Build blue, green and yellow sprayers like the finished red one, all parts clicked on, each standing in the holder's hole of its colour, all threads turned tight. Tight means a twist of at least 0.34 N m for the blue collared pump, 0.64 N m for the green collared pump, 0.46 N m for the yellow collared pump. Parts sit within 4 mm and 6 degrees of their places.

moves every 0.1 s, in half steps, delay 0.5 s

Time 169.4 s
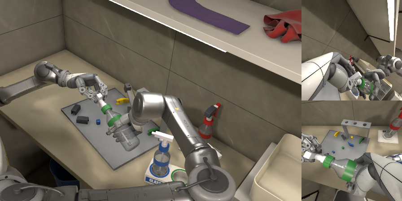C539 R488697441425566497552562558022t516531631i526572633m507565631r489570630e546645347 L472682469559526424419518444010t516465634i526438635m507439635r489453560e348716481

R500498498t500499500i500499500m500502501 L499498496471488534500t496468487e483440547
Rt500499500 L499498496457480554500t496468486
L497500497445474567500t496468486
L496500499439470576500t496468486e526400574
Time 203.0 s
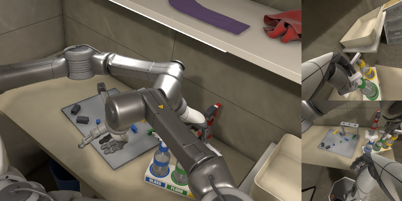C539 R477671404431572501560557556072t511507634i525595635m507594635r489596631e544622317 L553688427502600499402502483028t515473634i525429635m508429636r489455564e455648472

L498448501
L496458499
L496476499
hold
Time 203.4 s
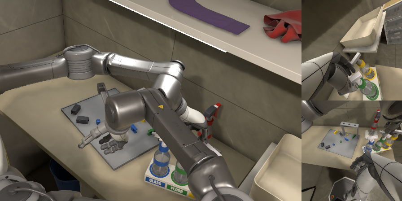C539 R477671404431572501560557556072t511507634i525595635m507594635r489596631e544622317 L553688427502600499402502483030t515472634i526426636m507426636r489456570e455648472

hold
hold
Lt500502501i500497501m500502499
Lt498511502i498486503m499514490
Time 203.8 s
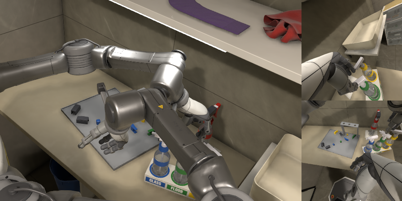C539 R477671404431572501560557556072t511507634i525595635m507594635r489596631e544622317 L553679427502600499402502483030t515472634i526426636m507426636r489457571e455642472

Lt496525502i496473502m499526470
Lt495532499i494468498m500523456
Lt496527497i494476496m501512458
Li494488496m501502475
hold
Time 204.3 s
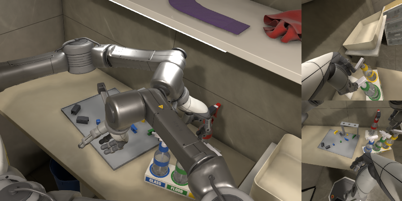C539 R477671404431572500560557556072t511507634i525595635m507594635r489596631e544622317 L553678427502600499402502483031t515473635i526424636m507427635r489457571e455641472

Lm500500497
Li500499500
L495496505494496501500t501494501i500508501m500500499
L488496518479488501500t501490501i500512501
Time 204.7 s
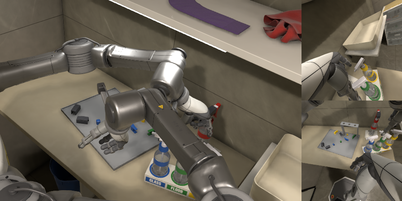C539 R477671404431572501560557556072t511507634i525595635m507594635r489596631e544622317 L553678427502600499402502483068t509506634i519390635m506453586r489457571e455642472

L478500532462478504500t502488501i500514501
L470508542451468507500t502489500i500511500
L464514549446462512500t502489500i500510500
L460520550445458516500t502489500i500511500
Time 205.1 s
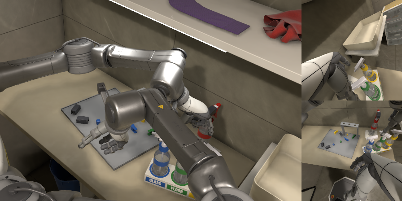C539 R477671404431572501560557556072t511507634i525595635m507594635r489596631e544622317 L553678427502600499402502483073t509510633i516388634m507453581r489457571e455642472

L456526549446456520500t502489500i500511500e461560534
L453530551449454525500t502489500i500511500e460560530
L451532552455454526500t502490500i500511500
L451534552458454529500t501492500i500511500
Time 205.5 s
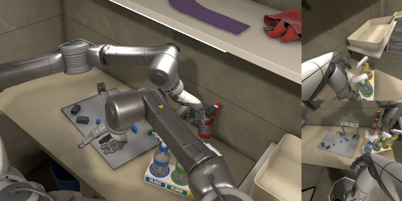C539 R477671404431572501560557556072t511507634i525595635m507594635r489596631e544622317 L549679433501596471407491466050t511496634i516405635m507453580r489457571e450647478

L449538554460454532500t501493500i500511500
L448540556461452534500t501493500i500505500
L446542557465450537500t501491500i500505500
L446542557468450540500t500501500
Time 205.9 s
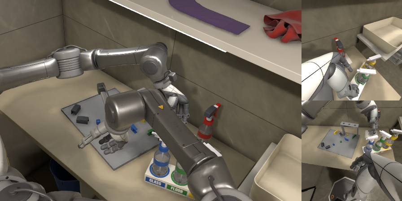C539 R477671404431572501560557556072t511507634i525595635m507594635r489596631e544622317 L540684442503578437426460447030t513482634i516418635m507453580r489457571e441659487

L446540557472450541500t500495499i501510498m500500498r500500499
L445540559476450542500t500499500i500502500m500499500r500500501
L445542561480448543500t501497500e469520511
L445544561484448543500t500498501m500500501r500500501
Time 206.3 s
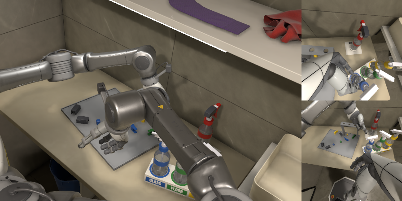C539 R477671404431572501560557556072t511507634i525595635m507594635r489596631e544622317 L530691453513558420459429442016t515473634i516429636m507453580r489457571e431668493

L445542561488448544500t500497500i500503499
L445542561492448545500t501489497i502512496m500500497r500500497
L445542559496446544500t500499500i500499500m500500501r500500499
L448542558502446546500t500501501m500500501r500500501
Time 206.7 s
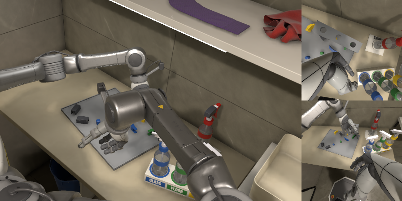C539 R477671404431572501560557556072t511507634i525595635m507594635r489596631e544622317 L519700466529548417504413451009t515469634i517435635m507453579r489457571e422673497

L452540557508446545500r500500502
L461538555513446542500r500500501
L470540550522446538500e509476504
L483538545531448536500e523470499
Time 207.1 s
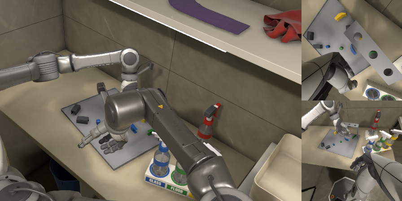C539 R477671404431572500560557556072t511507634i525595635m507594635r489596631e544622317 L509710480544553427548418470001t516463633i518440633m507453579r489456570e415676500

L498532536534456530500
L509524523530470521500
L511512513522482511500
L507504506
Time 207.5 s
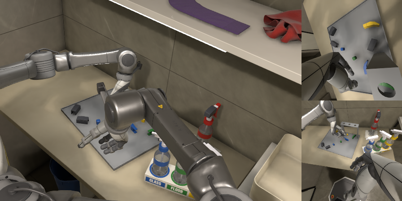C539 R477671404431572500560557556072t511507634i525595635m507594635r489596631e544622317 L500720493550571451579439492007t516467635i517433635m507453580r489457572e411675502

L500500500
hold
hold
hold
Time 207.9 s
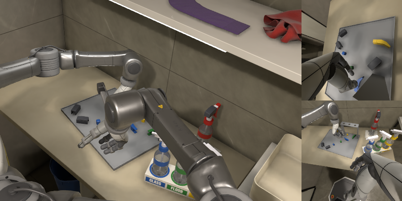C539 R477671404431572500560557556072t511507634i525595635m507594635r489596631e544622317 L500727501544588482589455504007t516467635i517433635m507453580r489457572e417670501

hold
hold
hold
L499498496
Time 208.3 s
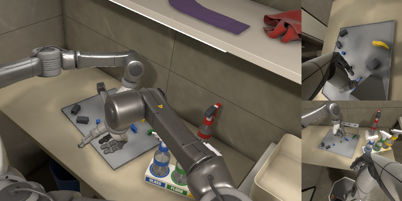C539 R477671404431572500560557556072t511507634i525595635m507594635r489596631e544622317 L500727502544588485590456505007t516467635i517433635m507453580r489457572e418669501

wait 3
L500514498
L505530495
L507538496
L507534496
L505528495
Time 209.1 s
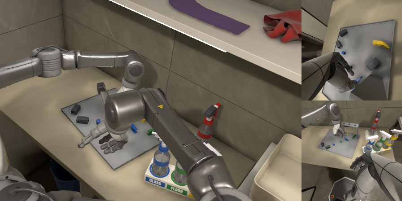C539 R477671404431572500560557556072t511507634i525595635m507594635r489596631e544622317 L501727501544588485590456505007t516467635i517433635m507453580r489457572e418669500

L505522495
hold
L499502498
Lt501497500i500500501
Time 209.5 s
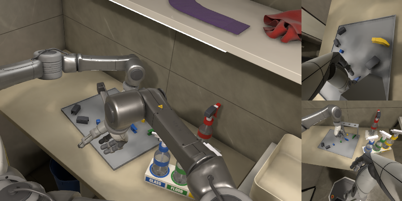C539 R477671404431572500560557556072t511507634i525595635m507594635r489596631e544622317 L502733501544588485590456505007t516467635i517433635m507453580r489457572e420672499

Lt501494500i500504501
Lt501494500i500504500
Lt501494500i500506500
Lt500498499i500503499
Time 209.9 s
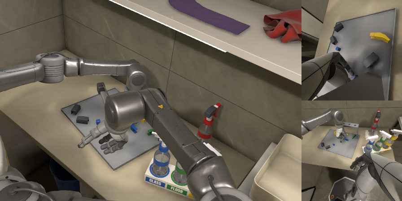C539 R477671404431572500560557556072t511507634i525595635m507594635r489596631e544622317 L503738500544588485590456505007t516467635i517433635m507453580r489457572e421674498

Lt500495498i501506498m500500499r500500499
Lt501491496i502510496m500500497r500500497
Lt501488496i502512496
Lt501488496m500500496r500500497
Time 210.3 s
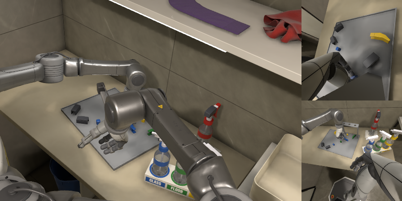C539 R477671404431572500560557556072t511507634i525595635m507594635r489596631e544622317 L503738500544588485590456505002t516462635i517436636m507453580r489457572e421674498

Lt500493498i501508497m500500497r500500497
Lt500496499i501505498m500500497r500500497
Lt500496499m500500497r500500497
Lt500496499i501505499m500500497r500499498
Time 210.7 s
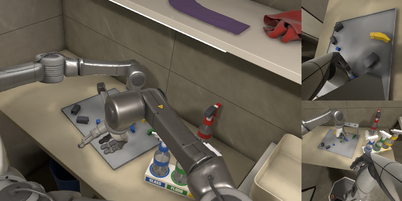C539 R477671404431572500560557556072t511507634i525595635m507594635r489596631e544622317 L503738500544588485590456505000t517461634i517438635m507453579r489457570e421674498

Lt500496499m500500497
Rt500498501i499502501m499495499r500498500
Rt499493501i497508501m499477490r499483496
Rt498487500i494514500m499461470r499456477
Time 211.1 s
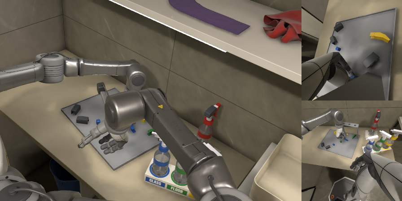C539 R477671404431572500560557556072t511507634i525595635m507594635r489596631e544622317 L503738500544588485590456505000t517460634i517438635m507452575r489456566e421674498

Rt498486499i493514498m500461456r499453456
Rm501477458r501467451
Rt499495499m501492479r501489467
Rm501497492
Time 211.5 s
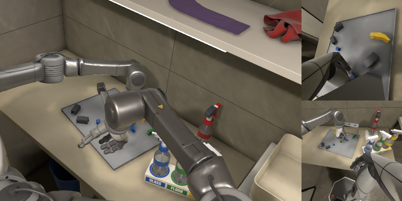C539 R477671404431572500560557556072t511507634i525596636m506593635r489595631e544622317 L503738500544588485590456505000t517461634i518438636m507452572r489456564e421674498

Rm500499496r501500494
R500498502500502500500t500502500i499498500m500500496r500501495 L498496500
R509498512500512500500t501505501i500495501 L492476500
R525498526501526502500t501508501i499492501 L487450503502500500500
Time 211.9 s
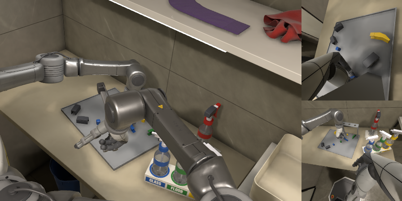C539 R477671404431572500560557556073t509491633i518611635m506549591r488545589e544622317 L503738500544588485590456505000t517461634i518438636m507452572r489456564e421674498

R540496548503534503500t502509501i500491501 L483426504505506495500
R555496566503538503500t502510500i500490500 L485410503509516490500t501495499i501506498
R560496578503540505500t502510500i500490500e504502536 L499400494514532483500t501493498i501507497r500499499
R563498582503540503500t502509500i500489500e503496542 L518396486520544474500t501492498i501508497m500500499r500499498
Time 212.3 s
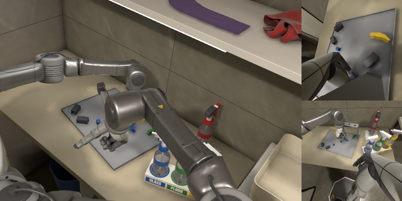C539 R477671404431572501560557556073t509490633i517611635m506547581r489543573e544622317 L503738500544588485590456505000t517461634i518438636m507452572r489456564e421674498

R563498582503538503500t502509500i500489500 L530398478524550469500t501491497i501509497m500499498
R561500582503538503500t502510500i500489500 L536400476524554467500t501490497i501510497m500499497r500499498
R559502583503536503500t502510500i500489500 L541402475526556467500t501489496i501511496r500499498
R556502587504536501500t502509500i500495500 L545404475526556467500t501490497m500500498
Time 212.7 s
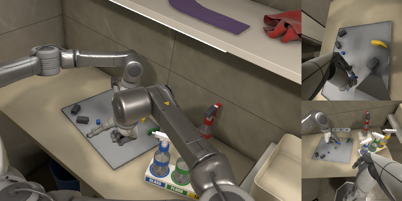C539 R485670414431571517570558542057t510501634i516600636m506547580r489543571e545622319 L501724501547587486588453498000t517461634i518438636m507452572r489456564e416667502

R553504588504536501500t501508500i500495500 L545414475526554467500t501490497e493478504
R551508590504538501500t499499499i500495499 L540426478524552467500t501490497i502511496r500500499
R546512593503538503500t500506499i501487498m500500497r500500498 L528448484521542472500
R540516593503536503500t500499500i500498500m501500500r501500500e485504583 L514468491515530479500
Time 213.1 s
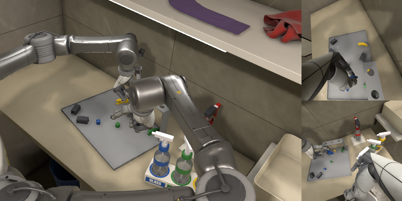C539 R499670432436568537577560522038t512513634i516587636m506547580r489543571e545622328 L507702497559579481569439461000t517460634i517438635m507451570r489454562e412656506

R530524591503534503500m500500501r500500501 L505486495507516489500
R517528584504534501500t500506499i500497499m500500501r501500500 Lt500492498i501509497
R504528563504526501500t500502500i499502500m500500501r500500501 L499500498t501495499i501506499
R495522538502516499500 Lt500496499i500505499m500500502r500500502
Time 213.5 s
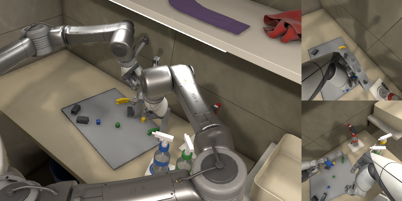C539 R512672452446566553579562503025t514522634i516579635m507547580r489543571e544623342 L517684492566569470531438428000t517460634i517439635m507451568r489454561e410650507

R492510517502508499500 Lm500501503r500501503
hold
Lm500501502r500501502
hold
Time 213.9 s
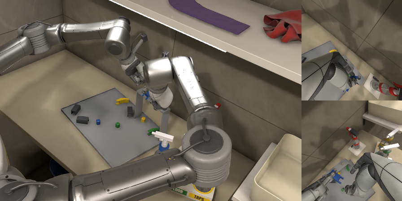C539 R519677472459563566575564485022t514523634i517575635m507547580r489543571e541625359 L519680490567565465515441421000t517460634i517439635m507451568r489454560e407650508

hold
hold
hold
R499498496
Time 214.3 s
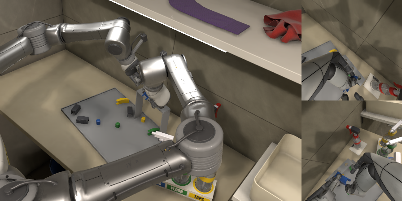C539 R519680477464563569574564480022t514524634i516577635m507547581r490543572e539626364 L519680491568565465515441421000t517460634i517438636m507452571r489454563e407650508

R501498494
hold
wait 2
R492506506496502501500
R487512513494504501500
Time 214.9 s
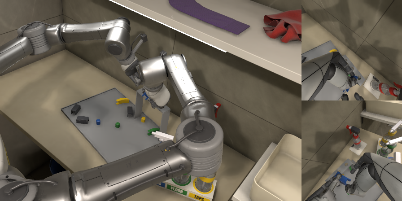C539 R519680477464563569574564480022t514524634i516577635m507547581r490543572e539626364 L519680491568565465515441421000t517460634i517438636m507453571r489455564e407650508

R486516517
R488518518498502500500
R491516514498502500500
R491512510
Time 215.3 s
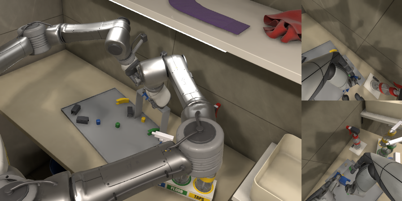C539 R519680477464563569574564480022t514524634i516577635m507547581r490543572e539626364 L519680491568565465515441421000t517460634i517438636m507453571r489455564e407650508

R495504505
hold
hold
Rt500501500i500499500
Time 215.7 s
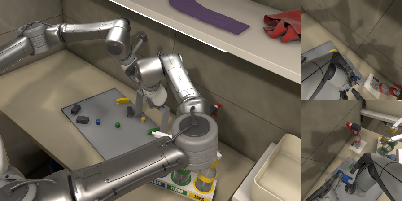C539 R517683481465565568574564477022t514524634i516577635m507547581r490543572e537627369 L519680491568565465515441421000t517460634i517438636m507453572r489455564e407650508

Rt500504500i500495500
hold
Rt500504500i500495500
Rt500503500i500495500
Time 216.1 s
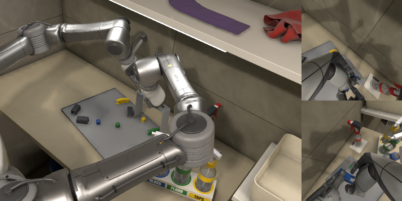C539 R516685483466565568574563476022t514524634i516577635m507547581r490543572e536628372 L519680491568565465515441421000t517460634i517438636m507453572r489455564e407650508

Rt500503500i500495500
Rt500503500i500495500
Rt501503500i501495500
Rt501503500i501495500
Ri501496499
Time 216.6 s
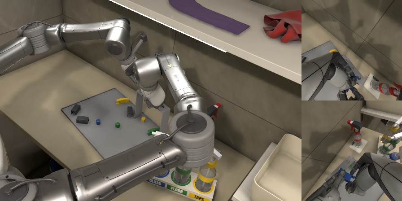C539 R516685483466565568574563476016t515528634i516573635m507547581r490543572e536628372 L519680491568565465515441421000t517460634i517438636m507453572r489455564e407650508

Rt501510497i502489496m500500497r500500498
Rt502518494i503482493r500500497
Rt502521493i503480492m500500496r500500497 Lt500496499i501506498m500500501
Rt502520494m500500496r500500497
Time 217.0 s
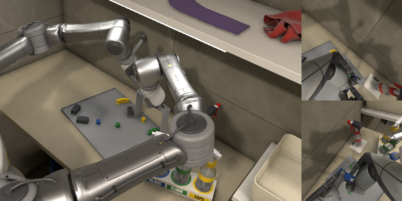C539 R516685482466565568574563476010t515531634i516568636m507547581r490543572e536628372 L519680491568565465515441421000t517460634i517438636m507453571r489455564e407650508

Rt502520494r500500497
Rt502520494m500500497r500500497
Rt502520494m500500497r500500497
Rt502520494m500500497r500500497 Lt500497499i501504499
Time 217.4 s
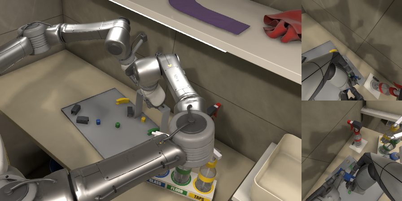C539 R516685482466565568574563476008t516532634i517566635m507547578r490543570e536628372 L519680491568565465515441421000t517460634i517438636m507453572r489455564e407650508

Rt502520494m500500497r500501497 Lt500499500i500501500
Rt502520494m500500497r500501497 Lt500501500i500499500
Rt502520494m500500497
Rt502520494m500501497r500501498 Lt500501500i500499500
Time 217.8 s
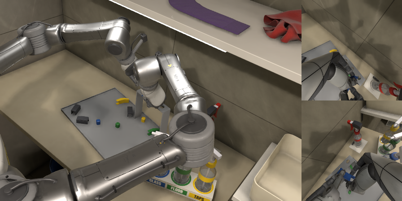C539 R516685482466565568574563476008t516533634i517565635m507547575r490544566e536628372 L519680491568565465515441421000t517461634i517438636m507453572r489455564e407650508

Rt502520494 Lt500501500
Rt502520494r499502499 Lt499503500i499497500
Rt502520494 Lt499505500i499494500m500500502r500501502
Rt502520494 Lm500501504r500501505
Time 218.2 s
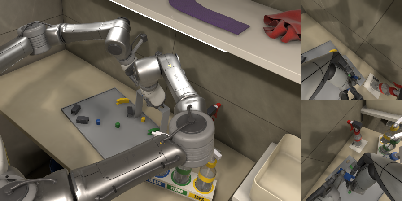C539 R516685482466565568574563476008t516533634i517565635m507547571r490544562e536628372 L519680491568565465515441421000t517461634i517437636m507453572r489455564e407650508

Rt502520494 Li500497500m500500506r500501506
Rt502520493
Rt502520493 Lr500500503
Rt502520493 L497496497m499500502
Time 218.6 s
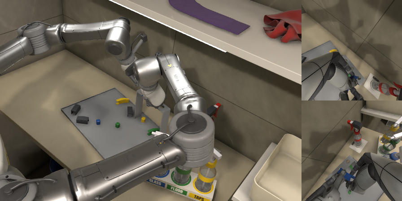C539 R516685482466565568574563476008t516533634i517565635m507548568r489546560e536628372 L519680491568565465515441421003t516464634i517436636m507453573r489455564e407650508

Rt502520494 L487486503
Rt502520494 L475474511
Rt502520494 L461464516
Rt502520494 L457458519
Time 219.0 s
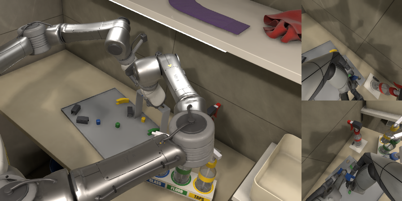C539 R516685483466565568574563476008t516533634i517565635m507548568r489547560e536628372 L519680491568565465515441421009t516467634i517431636m507453578r489456570e407650508

Rt502520493 L463464516
Rt502520493 L475474511
Rt502520493 L489488504
Rt502520494
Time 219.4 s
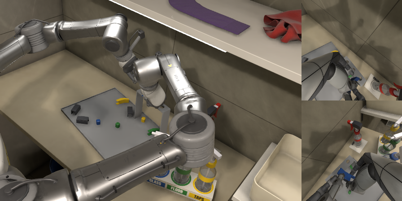C539 R516685482466565568574563476008t516533634i517565635m507548568r489547560e536628372 L516677492568565465515441421009t516467634i517431636m506453580r489456571e405649509

Rt502520494
Rt502520494
Rt502520493
Rt502520493
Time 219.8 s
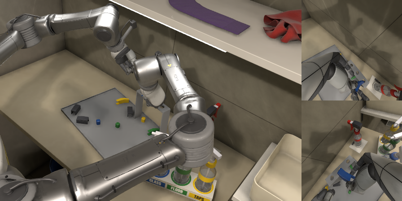C539 R516685483466565568574563476008t516533634i517566635m507548568r489547560e536628372 L509670496568564465515441421009t516467634i517431636m506453580r489456571e398645511

Rt502520493
Rt502520494 L501496496
Rt502520494
Rt502520494
Rt502520493
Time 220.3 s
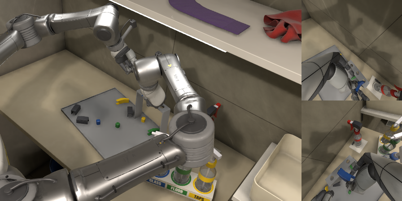C539 R516685483466565568574563476008t516533634i517565635m507548568r489547560e536628372 L509670496568565465515441421009t516467634i517431636m506453580r489456571e398645511

Rt502520493
Rt502520493 Lt500501500i500498500m500500501
Rt502520494 Lt498510502i500487502m500499512
Rt502520494 Lt496525502i502473502m499488535
Rt502520494 Lt494536499i506464499m498457550
